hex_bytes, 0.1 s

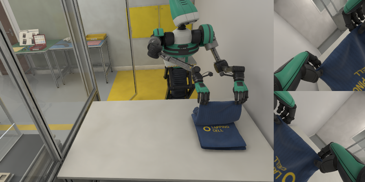R 387 744 984, -1 96 -26, 17 -26 -95, 1, tips 22 40 123, 21 59 127, 4 54 125, -12 49 122, -28 50 109. L 592 747 972, -1 96 -26, 26 26 93, 4, tips 15 -42 122, 21 -60 125, 4 -60 125, -13 -57 123, -28 -57 109. Base. Camera 977, -4 53 85, 100 8 0

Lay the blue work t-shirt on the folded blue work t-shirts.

800800800800800800FFF800800800800800800800800800800800800800800800800800800800800800FFF800800800800800800800800800800800800800800800837801800
